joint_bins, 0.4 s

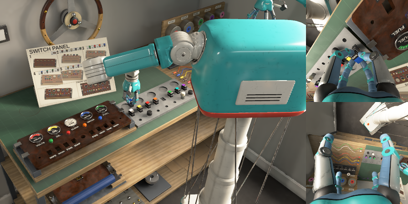R joints 80 47 -46 111 99 -113 -8, 387 -159 474, 0 0 -100, 0 100 0, 126, tips 0 -73 123, 72 0 123, 0 72 123, -72 0 123. L joints -4 74 -29 119 58 -71 -18, 263 440 124, 0 1 -100, -58 82 1, 13, tips 0 13 123, 17 0 124, 0 -14 123, -19 0 123. Torso joints 679. Base. Camera -996 509 1111, 78 -11 -62, -9 -99 6

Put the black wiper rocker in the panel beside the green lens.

128 128 128 128 128 128 128 255 128 128 128 128 128 128 128 128 128 128 128 128 59 172 158 119 153 190 95 1 128 128 128 128 128 128 128 128 128 128 128 128 128 128 128 128
